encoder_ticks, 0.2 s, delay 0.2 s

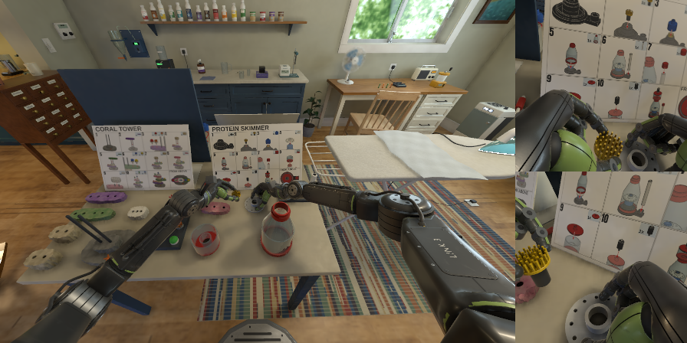R joints 69 23 -101 65 110 -16 15, 576 11 19, -19 58 -79, 95 32 1, 32, tips 15 14 124, 15 79 125, 6 44 73, -10 40 65, -21 39 59. L joints 27 32 -36 101 32 -47 72, 558 94 94, 19 -71 -68, -96 -26 1, 18, tips 19 -24 124, 18 -67 126, 6 -45 62, -10 -43 56, -22 -42 51. Torso joints 447. Base. Head 0 42. Camera 108 1 622, 74 0 -67, 0 -100 0
2834,2306,897,2786,3304,1862,2214,32,15,14,124,15,79,125,6,44,73,-10,40,65,-21,39,59,2350,2413,1639,3199,2411,1512,2870,18,19,-24,124,18,-67,126,6,-45,62,-10,-43,56,-22,-42,51,447,0,0,2048,2047,2526

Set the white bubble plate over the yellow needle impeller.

2833,2306,896,2786,3304,1864,2213,28,15,18,124,15,76,125,6,44,74,-10,40,65,-21,39,60,2350,2412,1638,3198,2411,1514,2869,2,20,-50,116,20,-42,116,6,-45,62,-10,-43,55,-22,-42,51,447,0,0,2048,2047,2525
